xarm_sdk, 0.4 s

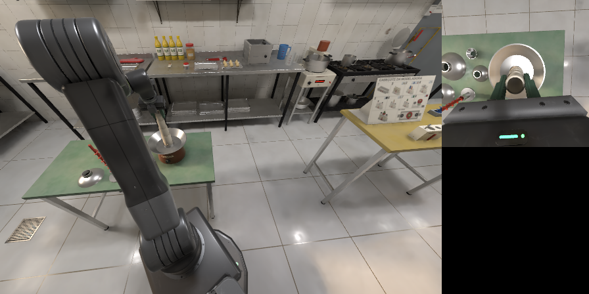R 618 -196 1032, 28 -15 -95, -48 -87 0, 34. Base. Camera -105 -50 1484, 54 -42 -72, -61 -79 0
arm.set_servo_cartesian([617.9, -196.3, 1031.9, -179.8, -18.4, -29.1])
arm.set_gripper_position(260)
base.move(0.0, 0.0, 0.0)

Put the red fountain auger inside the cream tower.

arm.set_servo_cartesian([617.9, -196.1, 1031.5, -179.8, -18.4, -29.1])
arm.set_gripper_position(430)
base.move(0.2, 0.2, 0.0)
